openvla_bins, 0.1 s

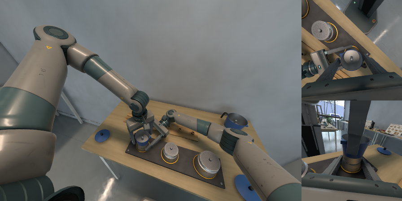R -47 266 622, -74 63 -23, -61 -50 62, 74. L -48 205 570, 0 78 63, -85 33 -41, 96. Base. Camera 640, 0 -77 -63

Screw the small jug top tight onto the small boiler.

128 128 128 128 128 128 128 128 128 128 128 128 128 113 128 128 128
